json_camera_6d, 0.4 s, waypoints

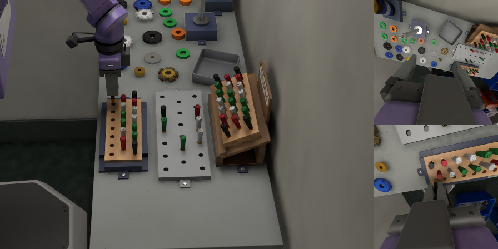R -182 -89 1530, -3 73 69, 6 69 -72, 12. L 37 -437 1531, -3 72 69, 12 69 -71, 94. Base. Camera 1082, 3 -72 -69
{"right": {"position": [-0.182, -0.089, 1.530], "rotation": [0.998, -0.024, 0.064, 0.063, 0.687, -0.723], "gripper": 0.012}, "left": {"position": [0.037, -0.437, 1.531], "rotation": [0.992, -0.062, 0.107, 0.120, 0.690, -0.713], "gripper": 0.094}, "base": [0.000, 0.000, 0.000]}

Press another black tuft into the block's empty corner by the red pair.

{"right": {"position": [-0.183, -0.075, 1.543], "rotation": [0.998, -0.023, 0.061, 0.060, 0.685, -0.726], "gripper": 0.000}, "left": {"position": [0.037, -0.437, 1.531], "rotation": [0.992, -0.062, 0.107, 0.120, 0.691, -0.713], "gripper": 0.094}, "base": [0.000, 0.000, 0.000]}
